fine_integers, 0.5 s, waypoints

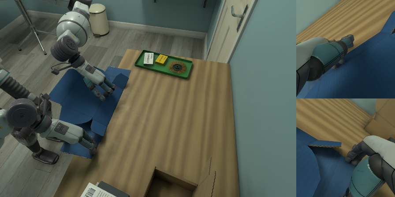R 625 -219 821, 1 1 -100, 100 -3 1, 101, tips 20 -3 153, 30 118 154, 6 120 153. L 602 50 837, -1 1 -100, -100 3 1, 0, tips 83 -118 98, 33 -101 130, 7 -101 133. Base. Camera 972 -471 1529, -14 61 -78, 97 23 0
62476,-21877,82136,22493,21915,193,10091,1996,-265,15299,2986,11768,15443,641,11964,15321,60185,5006,83713,-21865,22551,213,0,8292,-11757,9804,3319,-10091,12982,669,-10118,13346,0,0,0

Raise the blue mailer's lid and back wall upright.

62422,-21955,80457,22548,21877,206,9831,2165,-88,15321,2982,11709,15438,608,11750,15426,60023,5037,81632,-22160,22909,904,0,8311,-11792,9880,3317,-10090,12988,713,-11506,14369,13,-2,-1
